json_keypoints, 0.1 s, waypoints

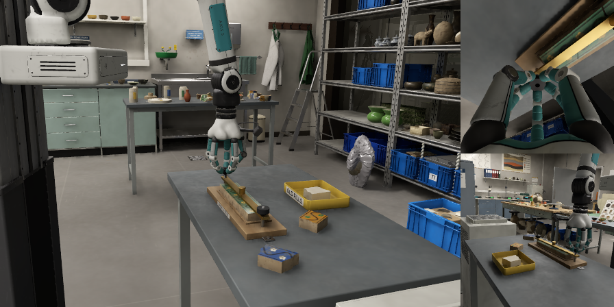R 446 176 79, 0 -1 -100, -98 -19 0, 24, tips 0 -19 145, 18 -5 145, 12 17 146, -11 16 146, -18 -6 145. Base. Camera 406 -988 397, 4 97 -23, 100 -4 2
{"arm": {"points": [445.4, 176.3, 198.8, 467.1, 179.8, 78.8, 424.0, 171.3, 78.8], "thumb": [0.0, -19.2, 145.3], "index": [18.2, -5.5, 145.3], "middle": [12.4, 16.8, 145.6], "ring": [-11.4, 16.3, 145.5], "little": [-18.1, -5.8, 145.4]}, "base": [0.0, 0.0, 0.000]}

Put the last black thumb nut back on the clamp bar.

{"arm": {"points": [445.8, 176.7, 191.7, 459.7, 178.4, 71.6, 430.9, 173.0, 71.8], "thumb": [0.0, -9.2, 140.1], "index": [3.2, 0.1, 137.1], "middle": [1.7, 3.7, 136.6], "ring": [-1.6, 3.1, 136.8], "little": [-3.0, 1.9, 136.3]}, "base": [0.6, -0.4, 0.001]}
